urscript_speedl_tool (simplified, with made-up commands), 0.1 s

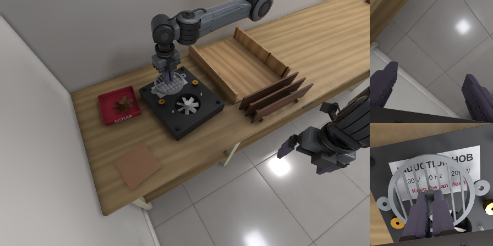R -73 517 528, 0 100 0, 80 0 60, 11. L 315 467 161, 0 100 0, 90 0 -43, 94. Base. Camera 628, -1 85 52, 100 1 0

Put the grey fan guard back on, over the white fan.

right: speedl(in_tool([-0.146, 0.049, -0.001, 0.00, 0.00, 0.00]), a=5)
right: rq_move(255)
left: speedl(in_tool([0.000, 0.000, 0.000, 0.00, 0.00, 0.00]), a=5)
left: rq_move(0)
set_base([0.000, 0.000, 0.00])
